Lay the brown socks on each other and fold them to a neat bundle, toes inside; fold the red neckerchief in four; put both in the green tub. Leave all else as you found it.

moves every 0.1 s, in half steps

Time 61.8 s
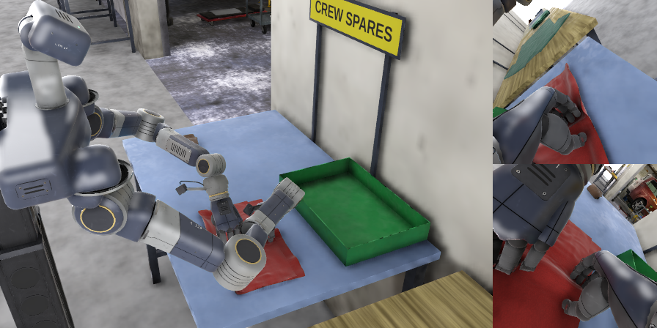C531 R508729530501600500462500593036t514517624i521569625m504567625r488562622l472570609e491673436 L477729517500600500461500592026t514478625i521436625m504438625r487441622l472439609e414669595

Ri500496500m500496500r500494500l500495500 Li500503501m500505500r500505500l500505500
Ri500496500m500496500r500494500l500494500 Lt501492500i500503501m500505500r500505500l500505500
Ri500496500m500496500r500494499l500494500 Lt501492499i500504500m500505500r500506500l500505500
Rm500496500r500494499l500494500 Lt501492500i500506500m500505500r500506500l500505500
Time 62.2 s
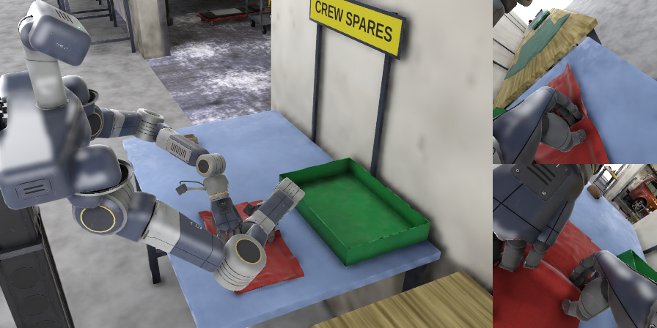C531 R508729530501600500462500593032t515517624i521565625m504563625r488555622l472564610e491673436 L477729516501600500462500592017t514473625i521439626m504443625r487446622l472444609e414669595

Ri500497500m500496500r500494500l500494500 Lt501492500i500506500m500505500r500506500l500505500
Ri500497500m500496500l500494500 Li500506500m500505500l500504500
Rm500496500r500496500l501494500 Lt500498499i500507499m500506499
Ri500497500m500496500l501494500 Li500507499m500507499
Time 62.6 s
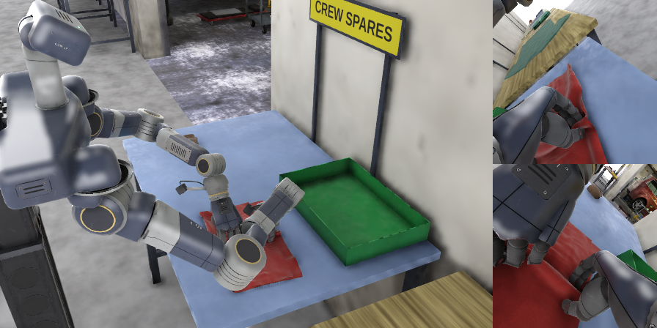C531 R508729530501600500462500593027t515517624i521561625m504558625r488549622l472556610e491673436 L477729516501600500461500592008t515470626i521445626m503447626r487452622l472450609e414669595

Rm500496500l500494500 Li500506499m501502499
Ri500497500m500496500l500495499 Li500505499
Ri500498501m500496501 Lt501494499i500501499m501502499
Ri500498501m500496501 Lt501487498i500504499m500504499
